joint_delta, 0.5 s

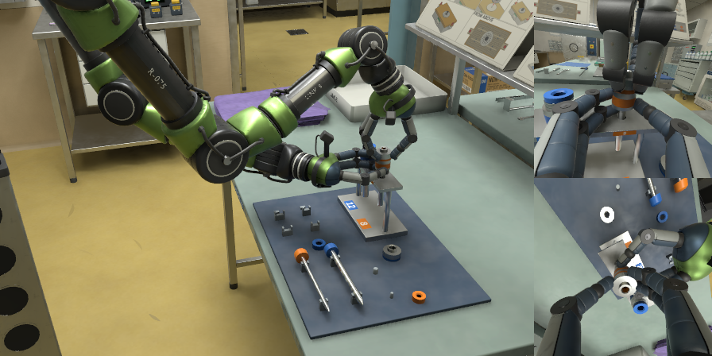R joints 1 23 95 -21 -86 -146, 638 -259 202, -1 6 -100, -78 62 4, 21, tips 0 -20 144, 12 14 146, -12 23 146. L joints -39 21 53 118 -32 -32, 635 -249 164, 89 -45 0, -45 -89 0, 20, tips 0 22 144, 12 -20 146, -12 -11 147. Torso joints 739. Base. Camera -81 -1025 735, 43 75 -50, 86 -51 -2

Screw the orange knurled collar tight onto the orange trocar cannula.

R493506492462476561485t500519493i500494497m500477491 L499501498505501496485t500484495i500514495m500516493 B500500500
